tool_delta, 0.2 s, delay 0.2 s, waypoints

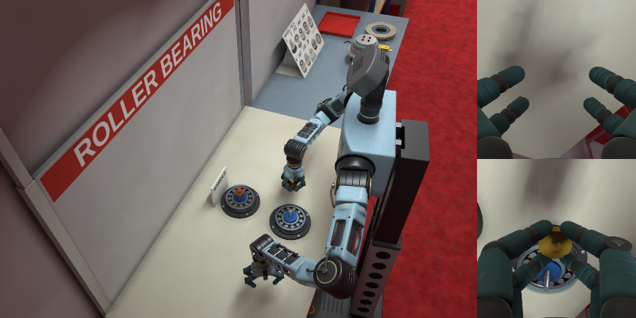R 158 1388 1154, 0 100 0, 100 0 1, 6, tips 20 -11 129, 19 11 130, -19 11 130, -19 -13 130. L 16 1416 738, 0 100 0, 99 0 12, 59, tips 19 38 120, 19 -38 120, -19 -38 120, -19 38 120. Base. Camera 1499, -4 72 69, 100 5 0

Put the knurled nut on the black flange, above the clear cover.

R416487493500499442494t498510495i500481490m500481491r500520490 L500500500499501500501t500500500i500500500m500501500r500500500 B500500500
